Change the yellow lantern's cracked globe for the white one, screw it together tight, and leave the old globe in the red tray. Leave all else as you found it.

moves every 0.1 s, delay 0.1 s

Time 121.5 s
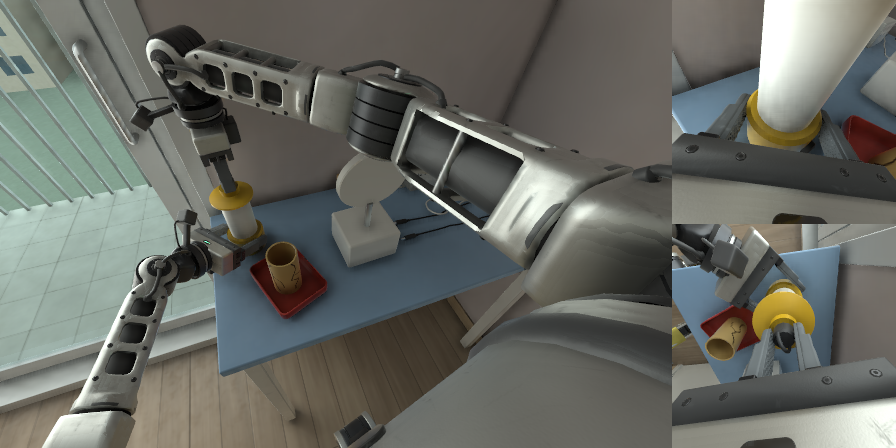C548 R451584350501600500457500590025e518538324 L453621353546537581587500450079e437592237 E470547

R500500500500501500522 L500500500500498500517
hold
hold
hold
R500498500500500500508 L499499499
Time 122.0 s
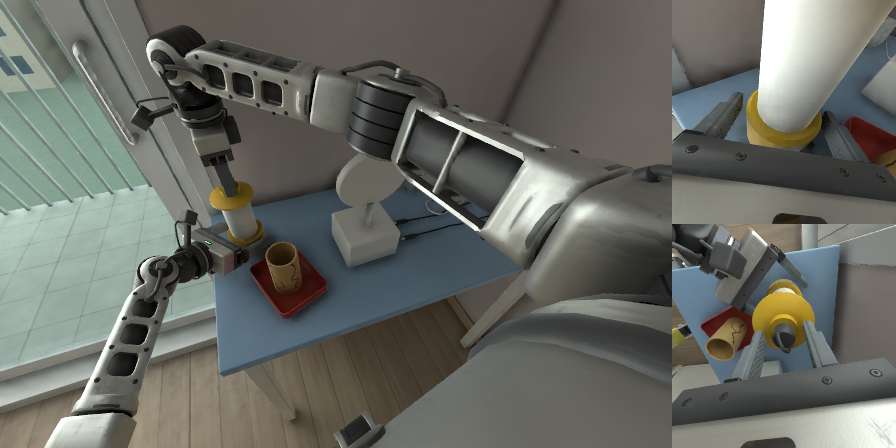C548 R451584350500600500457500590047e518538324 L452620353545537581588500452096e438592237 E470547

R500487500 L494494490
R501474499500500500513 L489489480499500501504
R503465496 L485483473497500501500
R508462492500500500509 L483478470495500502500
R517469484e522488509 L483474471493500504500
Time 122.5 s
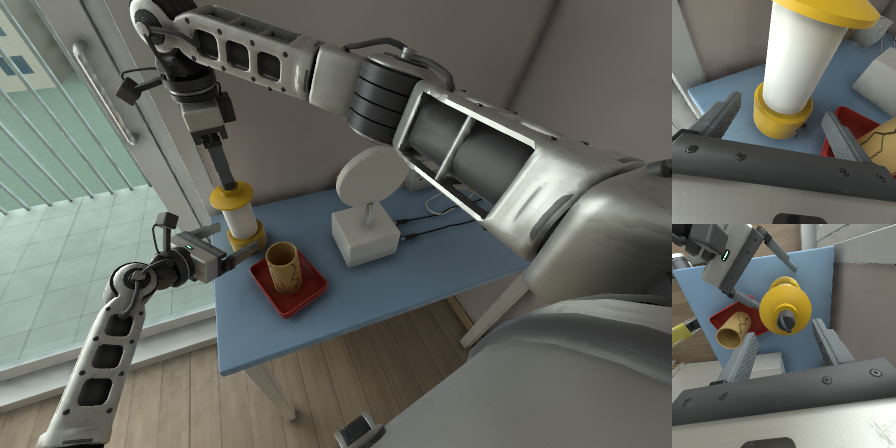C548 R452572349500600500457500590077e518533325 L447614343544540580588500452100e434595229 E470547

R525478477500500500508e533485512 L485472473491501505500e488499491
R529483474e536482511 L486471475489501506500e481495494
R528485475499501500503e534481508 L487472476489500506500e476491498
R521489479e526481504 L489478481491500505500
R515493485e517486502 L493485488493500503500
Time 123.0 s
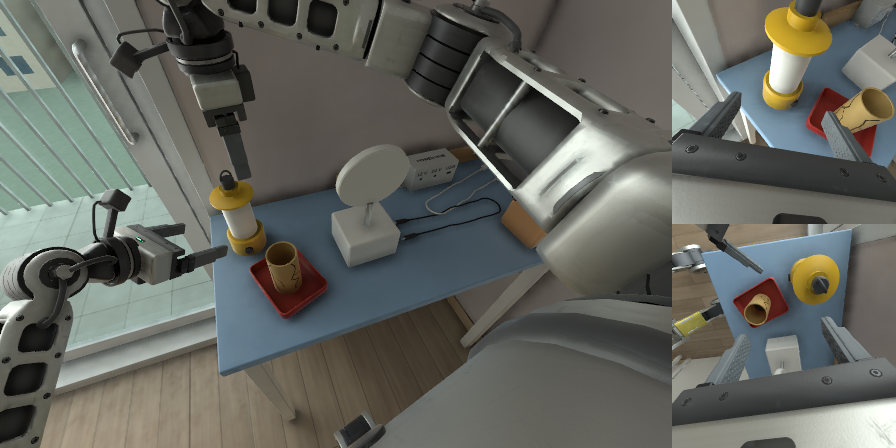C548 R465561336500600501458499591088e534524330 L439599329539558571588500452100e423593222 E470547

R508497493e508494501 L496492495
R502499498e502497500
L500500500
L500499500
hold
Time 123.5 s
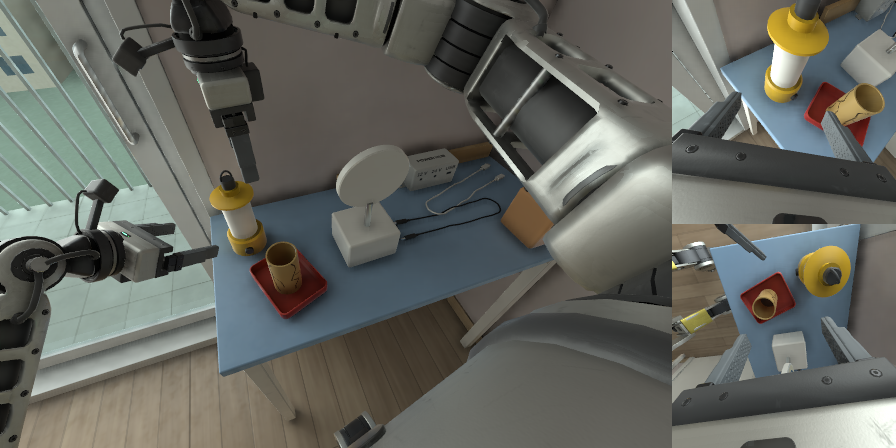C548 R468559333500600500458500591088e539520331 L438596327538562569588499452100e420592223 E470547

L500500500500500501500
hold
hold
hold
hold
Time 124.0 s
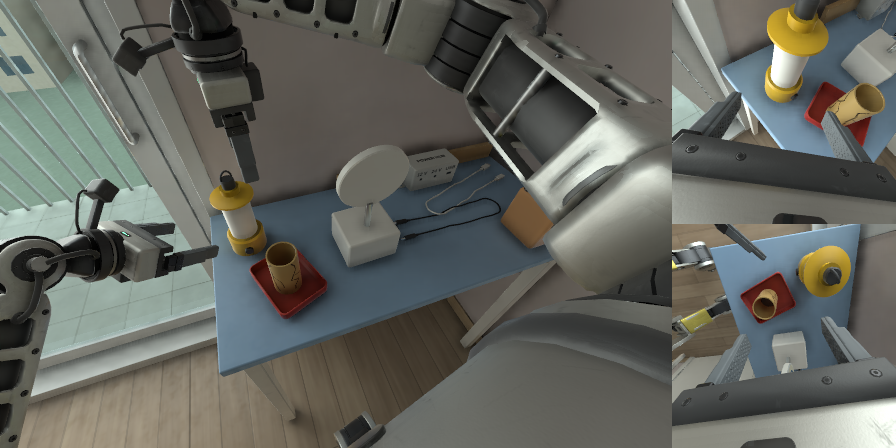C548 R468559333500600500458500591088e539520331 L438596327537562569588500452100e420592223 E470547

hold
hold
hold
hold
hold
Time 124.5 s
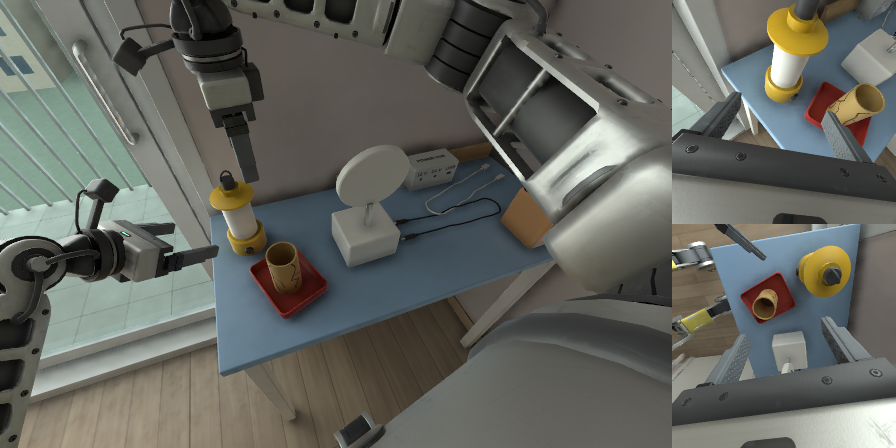C548 R468559333500600500458500591088e539520331 L438596327537562569588500452100e420592223 E470547

done
